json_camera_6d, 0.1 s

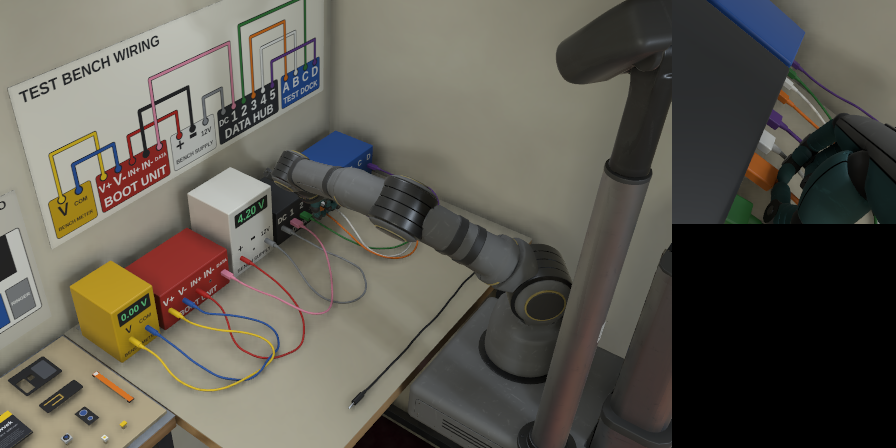R -22 -18 1604, -5 72 70, 73 -44 51, 0, tips 13 34 91, 16 45 92, 5 37 55. Base. Camera 995, 2 -80 -61
{"arm": {"position": [-0.022, -0.018, 1.604], "rotation": [-0.677, -0.538, 0.502, 0.734, -0.445, 0.513], "gripper": 0.000, "thumb": [0.013, 0.034, 0.091], "index": [0.016, 0.045, 0.092], "middle": [0.005, 0.037, 0.055]}, "base": [0.000, 0.000, 0.000]}

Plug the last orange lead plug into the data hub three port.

{"arm": {"position": [0.005, -0.010, 1.583], "rotation": [-0.677, -0.536, 0.504, 0.734, -0.445, 0.513], "gripper": 0.000, "thumb": [0.018, 0.054, 0.076], "index": [0.020, 0.026, 0.076], "middle": [0.005, 0.037, 0.055]}, "base": [0.000, 0.000, 0.000]}
